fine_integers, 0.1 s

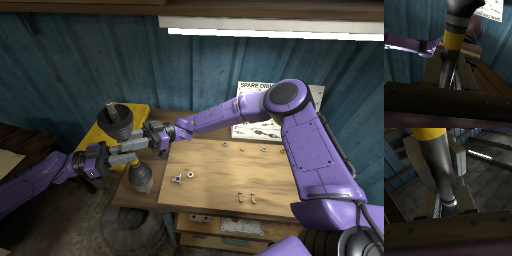R 489 20 343, -18 93 30, -98 -19 -1, 27. L 490 10 290, -16 -99 1, 99 -16 1, 25. Base. Head -23 45. Camera 124 -32 713, 65 -28 -71, -40 -92 0
48891,2037,34325,-10985,8928,14883,2741,49001,1005,28952,13219,11148,-13193,2461,0,0,0,-4086,7850

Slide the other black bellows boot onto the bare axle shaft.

48942,2017,33420,-11026,8995,14864,1844,49024,983,28851,13213,11193,-13214,1453,2,-1,-4,-4073,7850
